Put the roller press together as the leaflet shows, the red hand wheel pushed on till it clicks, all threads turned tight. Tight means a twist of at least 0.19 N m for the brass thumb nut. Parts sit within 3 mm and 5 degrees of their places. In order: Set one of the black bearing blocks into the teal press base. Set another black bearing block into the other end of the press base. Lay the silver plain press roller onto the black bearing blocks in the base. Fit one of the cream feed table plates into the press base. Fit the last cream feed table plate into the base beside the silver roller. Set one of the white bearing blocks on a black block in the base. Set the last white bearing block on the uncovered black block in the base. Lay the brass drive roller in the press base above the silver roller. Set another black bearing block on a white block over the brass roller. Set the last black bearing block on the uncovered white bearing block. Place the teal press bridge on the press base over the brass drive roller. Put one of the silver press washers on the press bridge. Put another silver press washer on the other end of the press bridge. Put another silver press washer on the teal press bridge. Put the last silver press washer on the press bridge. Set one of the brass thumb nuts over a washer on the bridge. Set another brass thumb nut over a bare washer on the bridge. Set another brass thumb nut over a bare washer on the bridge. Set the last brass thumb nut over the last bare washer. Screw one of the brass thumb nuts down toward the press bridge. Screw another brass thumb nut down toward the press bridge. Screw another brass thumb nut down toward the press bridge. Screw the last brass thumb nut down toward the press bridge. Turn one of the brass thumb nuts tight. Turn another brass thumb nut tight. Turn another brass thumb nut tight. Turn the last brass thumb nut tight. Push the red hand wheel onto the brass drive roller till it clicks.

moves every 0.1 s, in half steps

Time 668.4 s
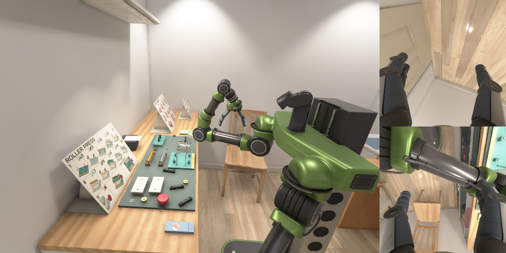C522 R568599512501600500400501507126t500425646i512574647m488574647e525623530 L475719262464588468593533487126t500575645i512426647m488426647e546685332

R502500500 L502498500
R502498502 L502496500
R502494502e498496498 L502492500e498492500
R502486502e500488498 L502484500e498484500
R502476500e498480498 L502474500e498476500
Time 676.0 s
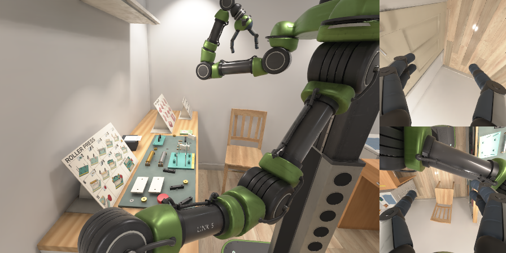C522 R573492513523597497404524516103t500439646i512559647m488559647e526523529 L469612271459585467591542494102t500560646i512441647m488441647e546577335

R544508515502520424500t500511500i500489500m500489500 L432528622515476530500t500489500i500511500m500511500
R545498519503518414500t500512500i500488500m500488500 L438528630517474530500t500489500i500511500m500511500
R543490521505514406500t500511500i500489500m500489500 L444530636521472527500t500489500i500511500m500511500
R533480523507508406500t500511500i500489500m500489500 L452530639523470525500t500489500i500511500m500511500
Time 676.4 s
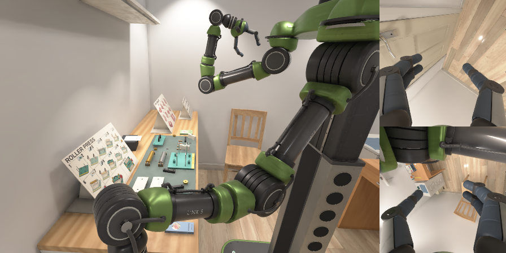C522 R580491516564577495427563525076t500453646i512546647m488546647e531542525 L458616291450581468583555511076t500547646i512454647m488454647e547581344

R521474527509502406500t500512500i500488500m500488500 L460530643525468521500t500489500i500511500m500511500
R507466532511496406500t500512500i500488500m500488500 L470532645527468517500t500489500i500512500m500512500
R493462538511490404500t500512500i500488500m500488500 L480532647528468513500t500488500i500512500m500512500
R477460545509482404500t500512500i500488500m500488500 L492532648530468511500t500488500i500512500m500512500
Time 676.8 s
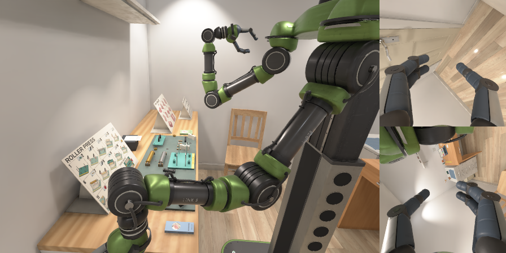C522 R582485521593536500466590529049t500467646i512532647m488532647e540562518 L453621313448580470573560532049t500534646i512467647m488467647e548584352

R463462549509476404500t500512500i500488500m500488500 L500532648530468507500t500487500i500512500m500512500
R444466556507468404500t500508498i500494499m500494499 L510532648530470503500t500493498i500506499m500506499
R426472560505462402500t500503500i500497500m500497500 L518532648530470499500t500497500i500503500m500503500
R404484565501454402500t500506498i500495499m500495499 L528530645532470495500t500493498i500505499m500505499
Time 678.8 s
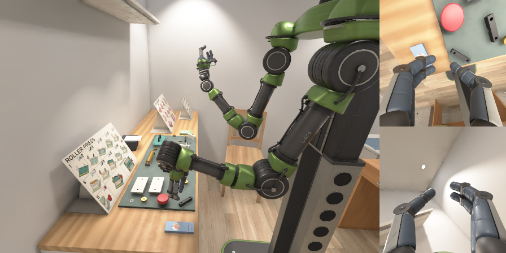C522 R525495552518433572564564543028t500477646i512522647m488522647e587597488 L491637402500600500543500590027t500523646i512478647m488478647e568595374

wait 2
L502498498
hold
R504496498
R506496498 L504498496
hold
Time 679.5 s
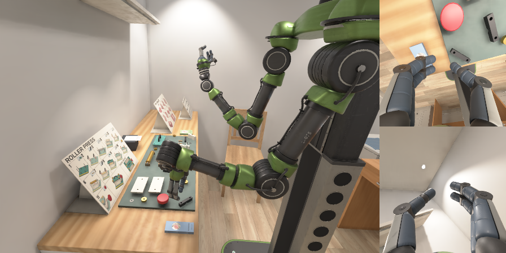C522 R526495552518433572564564543028t500477646i512522647m488522647e587597488 L491637402500600500543500590027t500523646i512478647m488478647e568595374

L504498498
R504498498
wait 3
R498500498498496498500
R488506498496490492500
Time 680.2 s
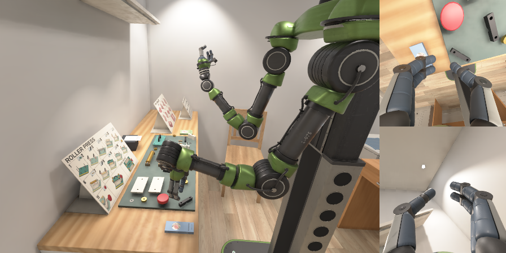C522 R525495552517433572564563544028t500477646i512522647m488522647e587597488 L491637401500600500543500590027t500523646i512478647m488478647e568595374

R474514501492482486500
R460526501485474478500
R446540500479464473500
R436556498473456467500
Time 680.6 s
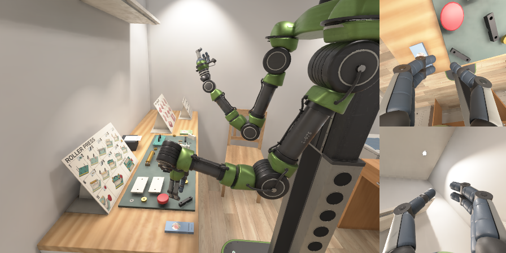C522 R518500552499438579564560548028t500477646i512522647m488522647e590598487 L491637401500600500543500590027t500523646i512478647m488478647e568595374

R428576492465450461500
R426598486455446455500
R427624478444444450500
R429650466434442446500
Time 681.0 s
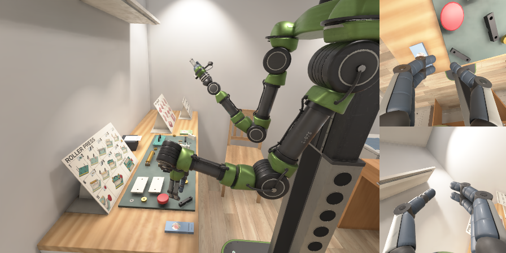C522 R505516551463463585564557552028t500477646i512522647m488522647e598599483 L491637401500600500543500590027t500523646i512478647m488478647e568595374

R431678450422442442500
R434706432410442439500
R442730420402448435500
R457744413398460429500
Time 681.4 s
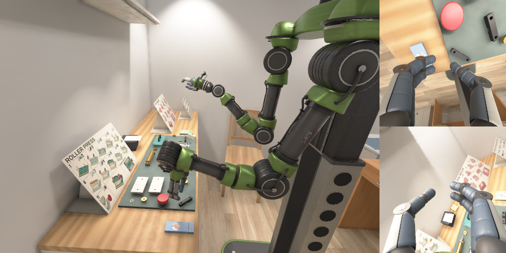C522 R494550541435519573568558545028t500477646i512522647m488522647e606599479 L492637401500600500543500590027t500523646i512478647m488478647e568595374

R481746411400472425500
R509738410402484423500
R537718409406494423500
R559690410414504425500
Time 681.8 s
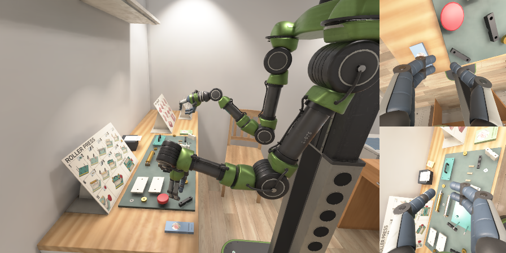C522 R493584528445569547584548526028t500477646i512522647m488522647e607599479 L491637401500600500543500590027t500523646i512478647m488478647e568595374

R573660412422512428500
R580630420434516434500
R578602428444518440500
R572576438454518449500
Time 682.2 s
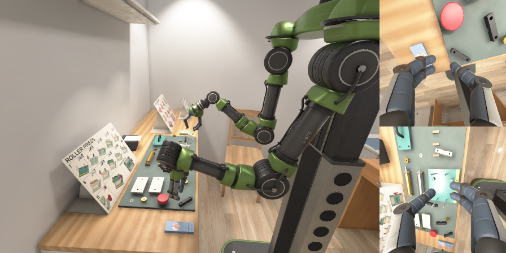C522 R506608514478596517598521506028t500477646i512522647m488522647e606599479 L491637401500600500543500590027t500523646i512478647m488478647e568595374

R561554450465516459500
R547536465475512469500
R531520479483508478500
hold
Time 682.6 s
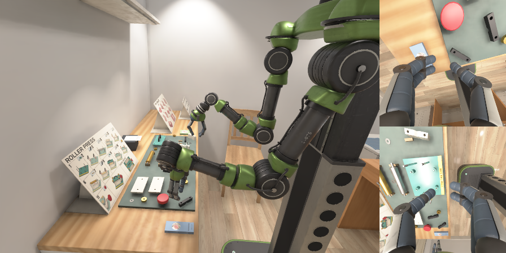C522 R514615507499600501600501497028t500477646i512522647m488522647e605599480 L491637401500600500543500590027t500523646i512478647m488478647e568595374

R508502496
R504500498
hold
hold
B500499500
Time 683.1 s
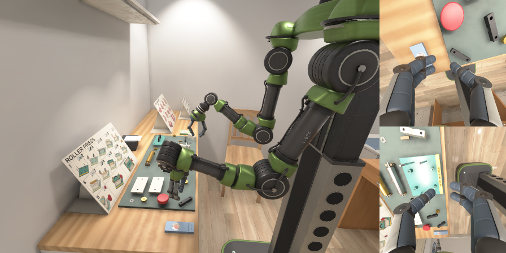C522 R515616507500600500600500496028t500477646i512522647m488522647e604599480 L491637401500600500543500590027t500523646i512478647m488478647e568595374

B502492500
B506482501
L500498504 B509470502
B512460502
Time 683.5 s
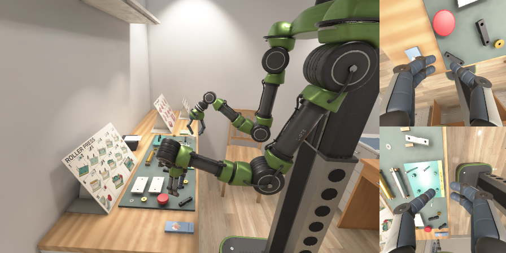C522 R513615514500600500600500496028t500477646i512522647m488522647e603599487 L490637409500600501543499590027t500523646i512478647m488478647e567595380

B515450503
B517444503
B518439504
B519437503
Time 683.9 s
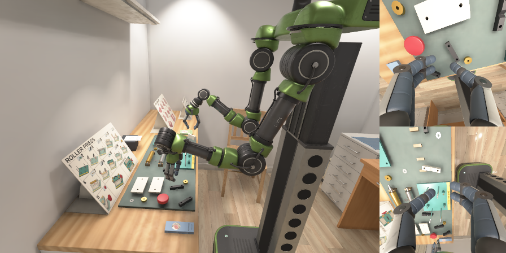C522 R506616539500600500600500497028t500477646i512522647m488522647e597599510 L484637434500600500542500591027t500523646i512478647m488478647e562595404

B519437504
B518440503
B517444503
B515450503
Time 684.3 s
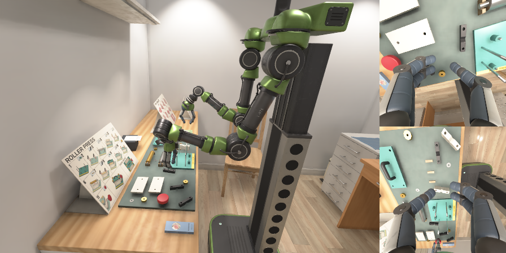C522 R499616564500600500600500498028t500477646i512522647m488522647e590599536 L478637459500600500541500591027t500523646i512478647m488478647e556595429

B512458503
B509468502
B506479501
B503491500
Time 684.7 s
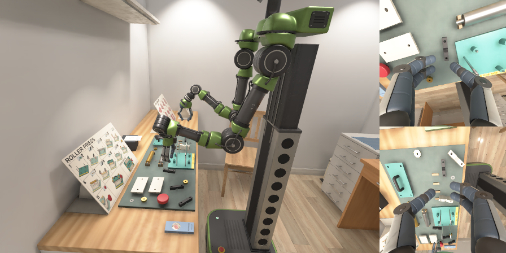C522 R496616576500600499600500499028t500477646i512522647m488522647e586599551 L475637470500600500541500591027t500523646i512478647m488478647e553595444

hold
hold
B500500500
hold
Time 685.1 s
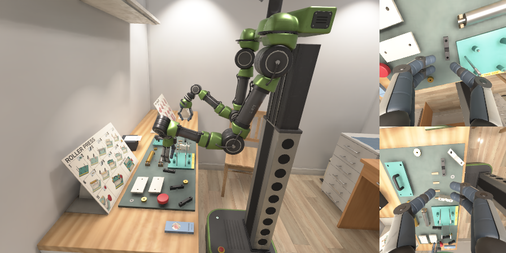C522 R496615575500600500600500499028t500477646i512522647m488522647e586599551 L475637469500600500541500591027t500523646i512478647m488478647e553595444

hold
hold
hold
R504514498 L504514504
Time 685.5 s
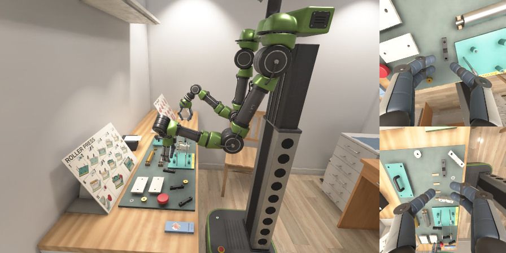C522 R496616576500600500600500499028t500477646i512522647m488522647e586599551 L475637470500600500541500591027t500523646i512478647m488478647e553595444

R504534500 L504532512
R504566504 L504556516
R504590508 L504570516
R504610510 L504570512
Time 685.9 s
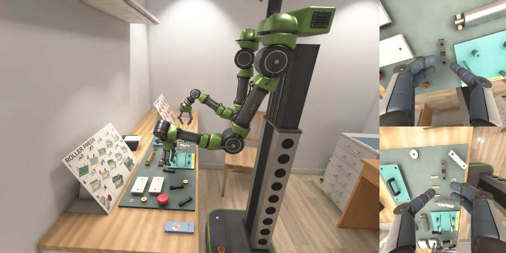C522 R496626577501600500600499499028t500477646i512522647m488522647e589599550 L475645472500600500541500591027t500523646i512478647m488478647e554595445

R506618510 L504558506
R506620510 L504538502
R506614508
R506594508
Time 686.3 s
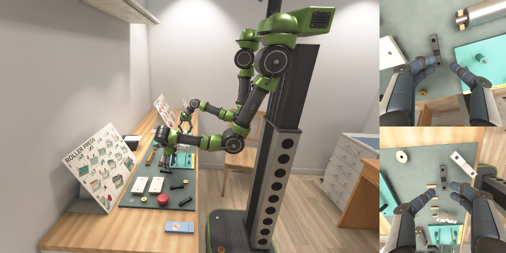C522 R497644578501600500600499499028t500477646i512522647m488522647e594599548 L476651473500600500541500591027t500523646i512478647m488478647e554595445

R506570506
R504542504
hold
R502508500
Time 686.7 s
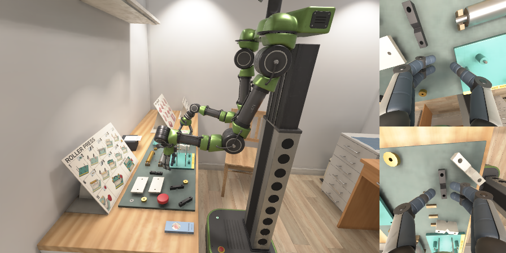C522 R497651579501600500600499499028t500477646i512522647m488522647e595599548 L476652473500600500541500591027t500523646i512478647m488478647e554595445

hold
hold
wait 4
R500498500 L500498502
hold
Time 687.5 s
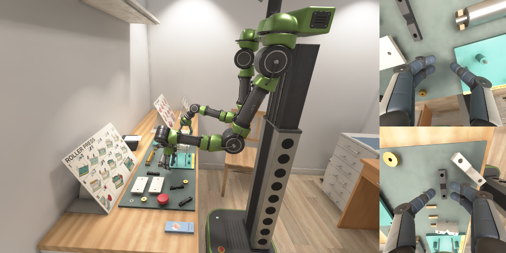C522 R497652579500600500600500499028t500477646i512522647m488522647e595599548 L476651473500600500541500591027t500523646i512478647m488478647e554595445

hold
L502500500
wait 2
R502514496500500502500 L502478498
R504528492 L498460496500496500500
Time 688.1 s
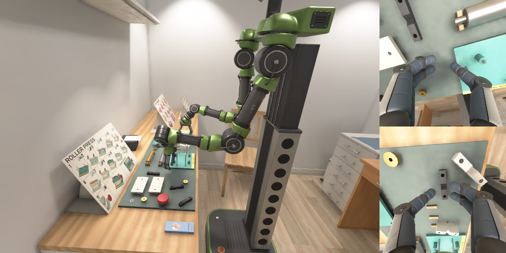C522 R497653579500600500600500499028t500477646i512522647m488522647e595599548 L476650473500600500541500591027t500523646i512478647m488478647e554595445

R504538492 L472456489500480500500
R504538494 L439470478500462500500
R502526496 L409498467500446500500
Rt500505500i500496500m500496500 L395520461500438500500
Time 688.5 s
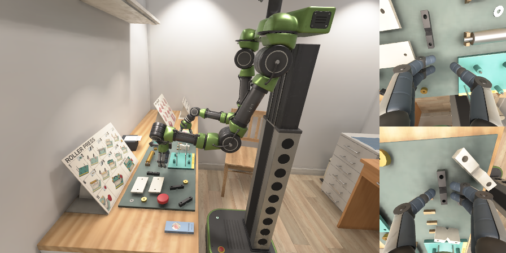C522 R497658578500600500600500499028t500477646i512522647m488522647e596599548 L466647470500600500522500598027t500523646i512478647m488478647e549594444

R502506498t500511500i500488500m500488500 L407530465500442500500
R502504500t500504499i500497499m500497499 L427526472500454502500
Rt500503500i500497500m500497500 L455516481500470502500
Rt500501500i500499500m500499500 L480508491
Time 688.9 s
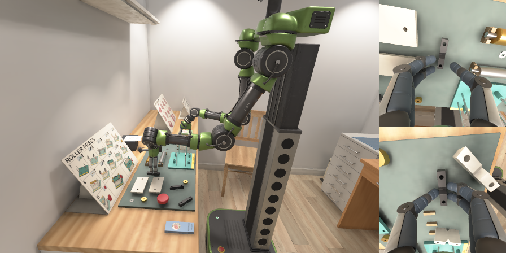C522 R497659578500600500600500499016t500484645i512516646m488516646e596599548 L455651466501600500498500600027t500523646i512478647m488478647e542590443

Rt500507498i500494499m500494499 L494502496500494502500
R502496498t500511496i500491497m500491497
R502480486502490500500t500513494i500490496m500490496
R501460468502478500500t500511495
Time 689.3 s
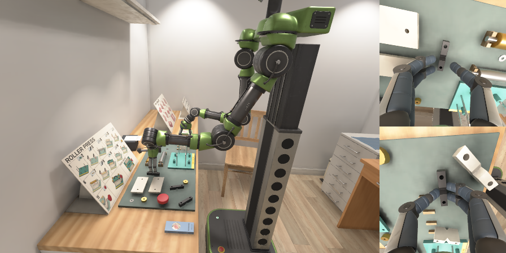C522 R497658577500600500600500500010t500487644i512514646m488514646e596599548 L454651466500600500497500600027t500523646i512478647m488478647e541590443

R502446438502454500500i500491497m500491497
R505442410500432500500t500510496
R505440390500416500500
R504440380500408500500
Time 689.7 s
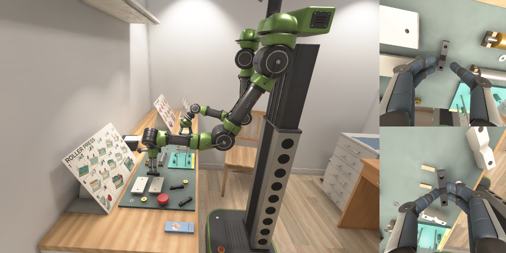C522 R497649564500600501594500535009t500487644i512514646m488514646e598598548 L454651466500600500497500600027t500523646i512478647m488478647e541590443

R504440376500404500500
R504440376498404500500
R504440376498404500500
R504440376498404498500
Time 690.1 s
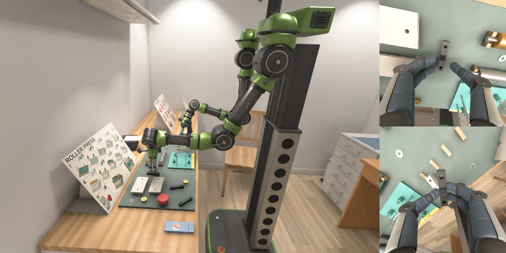C522 R497640545499600501565500576009t500487644i512514646m488514646e595599550 L454651466500600500497500600027t500523646i512478647m488478647e541590443

R504440374500402498500
R506444376500404498500
R505454390498414498500
R505466408498430498500
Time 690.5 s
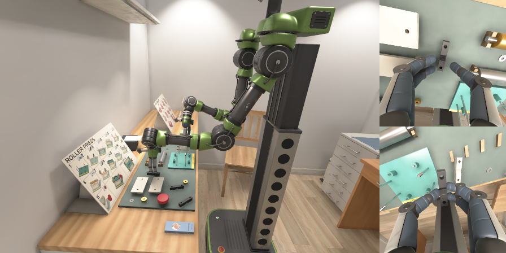C522 R498632526499600501521499598009t500487644i512514646m488514646e586599551 L454651466500600500497500600027t500523646i512478647m488478647e541590443

R504478440498454500500
R503488466498474500500
L502498500
hold
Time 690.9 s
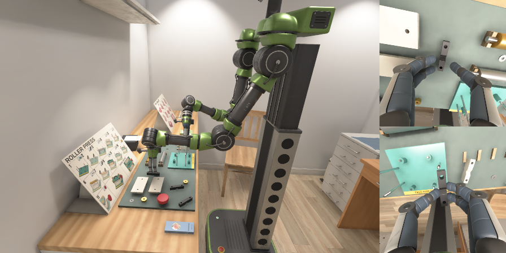C522 R498630521499600501505499600009t500487644i512514646m488514646e581599551 L454651466500600500497500600027t500523646i512478647m488478647e541590443

hold
hold
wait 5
R496502498504500500500
R490504496510500498500
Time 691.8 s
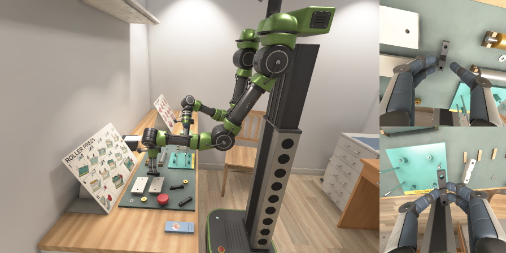C522 R498630520499600500505500600009t500487644i512514646m488514646e581599550 L454651465500600500497500600027t500523646i512478647m488478647e541590443

R484506494512498498500t500509497i500490496m500490496
R484506492514498498500
R490506494
R496506496
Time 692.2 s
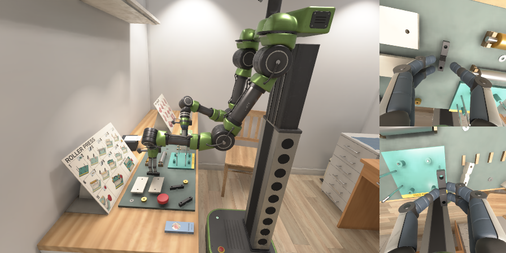C522 R495631520501600507504493600009t500487645i512513646m488513646e577599549 L454651465500600500497500600027t500523646i512478647m488478647e541590443

R500508500
R502510500
R502510500
R502510500
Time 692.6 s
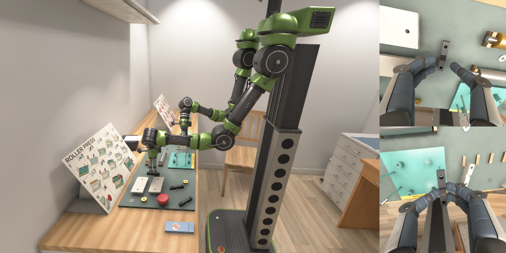C522 R495633520501600508504492600009t500487645i512513646m488513646e577599549 L454651465500600500497500600027t500523646i512478647m488478647e541590443

hold
hold
hold
hold
R502508500 L502514500
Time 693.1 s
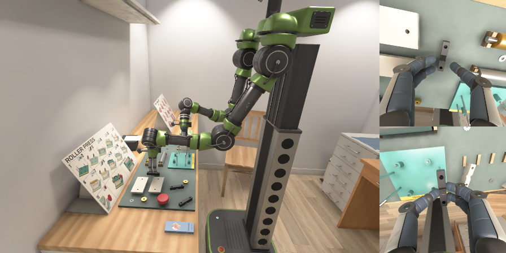C522 R495633520501600508504492600009t500487645i512513646m488513646e577599549 L454651465500600500497500600027t500523646i512478647m488478647e541590443

R502518500 L502530500
R502532500 L502540502
R502542500 L502538502
R502554502 L502528500
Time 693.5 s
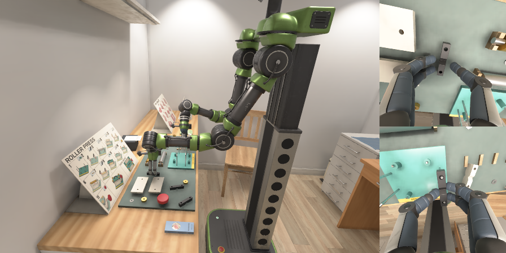C522 R495637520501600508504492600009t500487645i512513646m488513646e578599550 L454655466500600500497500600027t500523646i512478647m488478647e541590443

R502564500 Lt500495500i500505500m500505500
R502570500 L502506500t500491500i500508500m500508500
R502572500 L502502500t500495499i500504499m500504499
R502566502 Lt500497500i500503500m500503500
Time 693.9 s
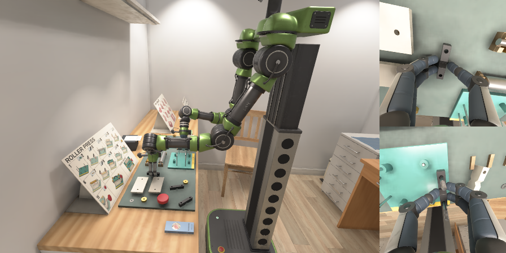C522 R495648520501600508504492600009t500487645i512513646m488513646e579599550 L454658466500600500497500600016t500517646i512484647m488484647e540590443

R502556502t500507497i500493497m500493497 Lt500495500i500505500m500506500
R502536502t500503499i500498499m500498499 L502500500m500505500
Rt500499500i500501500m500501500 L504496500i500505500m500505500
R502506500t500498500i500502500m500502500 L512478506500502500500t500496498i500503498m500504498
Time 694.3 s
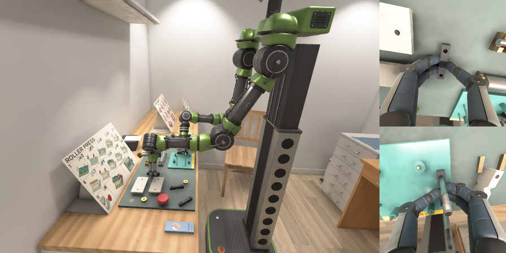C522 R495655520501600508504492600010t500486645i512514646m488514646e580599550 L454658465500600500497500600011t500514646i512486647m488485647e540590443

R502496500500500502500t500497500i500503500m500503500 L524452509t500491496i500506497m500507497
R504478500498500504500t500496500i500504500m500504500 L549428523t500493496i500505497m500506497
R504454500496500508500 L573414532500504500500t500491496i500507497m500507497
R506426502495500518500t500497500i500503500m500503500 L593410541t500490495i500508496m500509496
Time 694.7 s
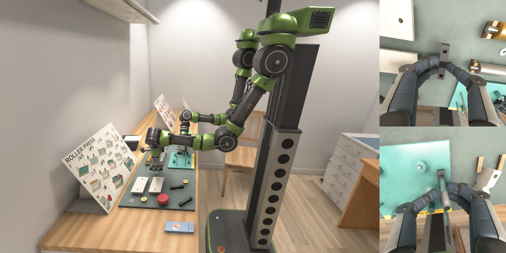C522 R495653520499600507504493600019t500482645i512518646m488517646e581599550 L460649468500600500498500600010t500513645i512487646m488486647e547593444

R504404502491496528500t500497500 L603408545500506500500t500489495
R502394506491482538500 L607410547t500488495i500509496m500510496
R498398510491464544500m500501500 L611414549500506498500i500509497
R491422518501436544500t500499501 L616426551500506498500
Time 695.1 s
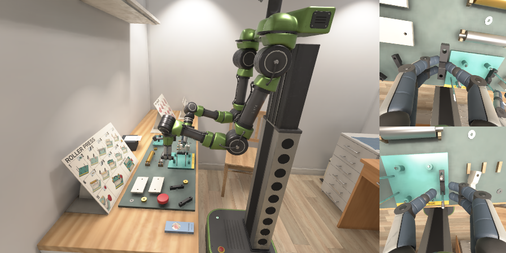C522 R495638520481598502498498600023t500479645i512519646m488519646e588599552 L476635475499600500501500600009t500513644i512487646m488486646e560597444

R483450525513414544500 L620442553500506498500
R477472527525398541500i500501500 L611468549
R475486527535394543500 L595490541500504498500
R475494527543394543500 L563500526
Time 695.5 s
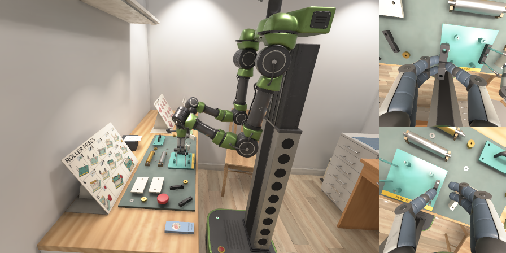C522 R491631524459591496453482586024t500479646i512520646m488520646e588599552 L493629483499600500504500600009t500513644i512487646m488486646e572599444

R477500527549396543500 L534502513
R477506527557398540500
R475510527563400538500
R475514527569402530500
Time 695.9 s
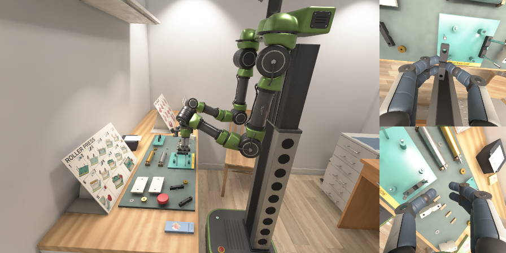C522 R487632528444582493426453548024t500479646i512520646m488520646e588599552 L497629485500600500504500600009t500513644i512487646m488486646e575599443

R475516527573402524500
R473518527576404514500
R471520527578404504500
R471520527580406494500
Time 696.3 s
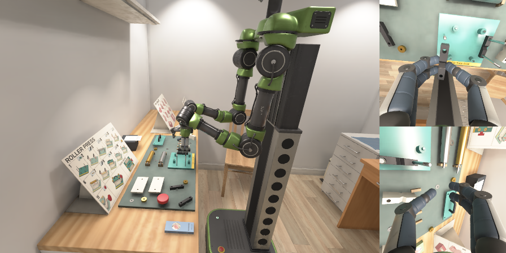C522 R481635533438578492425438476024t500479646i512520646m488520646e585599551 L497629485500600500504500600009t500513644i512487646m488486646e575599443

R471522529578404486500 L502500500
R469520527573404480500
R471520529571402474500
R471520529565398472500
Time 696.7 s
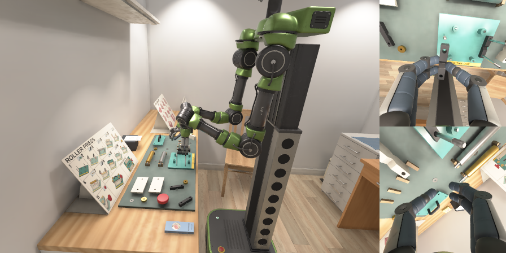C522 R476638538449586495449464422024t500479646i512520646m488520646e578599549 L497629485500600500504500600009t500513644i512487646m488486646e575599443

R471520529561396470500
R471522529555392468500
R471520529547392467500
R471520527537398455500
